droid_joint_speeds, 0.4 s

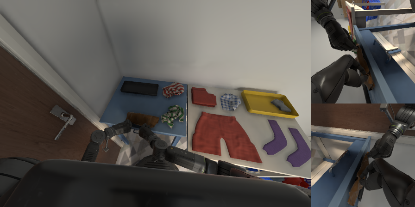R joints 14 16 -76 98 -37 -42 -2, 332 87 802, 82 -7 -57, 9 100 1, 0, tips 12 40 124, 17 52 124, 7 45 63, -10 43 55, -22 42 51. L joints -23 13 8 105 76 -48 -141, 353 223 800, 82 0 -57, -1 100 -2, 0, tips 15 -40 124, 17 -53 124, 7 -45 63, -10 -43 55, -22 -42 51. Torso joints 395. Base. Head 5 55. Camera 61 8 1476, 57 5 -82, 9 -100 0

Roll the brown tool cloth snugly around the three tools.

[-0.09, -0.02, 0.03, -0.11, -0.28, 0.08, 0.13, 1.00, 0.000, 0.000, 0.000, 0.000, 0.000, 0.000, 0.000, 0.000, 0.000, 0.000, 0.000, 0.000, 0.000, 0.000, 0.000, -0.02, -0.04, 0.01, -0.10, 0.17, 0.06, -0.30, 1.00, 0.000, 0.000, 0.000, 0.000, 0.000, 0.000, 0.000, 0.000, 0.000, 0.000, 0.000, 0.000, 0.000, 0.000, 0.000, 0.000, 0.000, 0.000, 0.000, 0.00, 0.00]
